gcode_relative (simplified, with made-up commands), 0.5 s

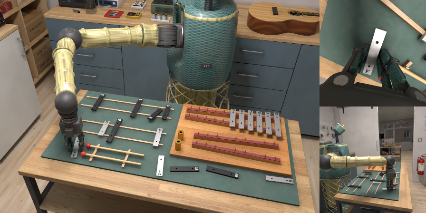R 732 -613 30, -2 -1 -100, -4 100 0, 35. Base. Camera 1680 -252 977, -79 0 -61, -1 100 1

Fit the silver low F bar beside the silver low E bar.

G91 G1 X-0.1 Y0.6 Z-1.9 A0.2 B0.0 C0.0 S13.8
